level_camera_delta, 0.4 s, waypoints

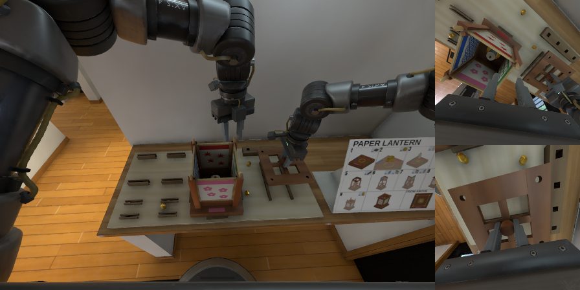R 270 532 391, 0 100 0, -8 0 100, 25. L 45 353 361, 5 99 -10, 92 -1 40, 36. Base. Head 0 48. Camera 657, 0 74 67, 100 1 0

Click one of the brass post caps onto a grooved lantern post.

R500442501501501500475 L474542587482422484500 B500500500
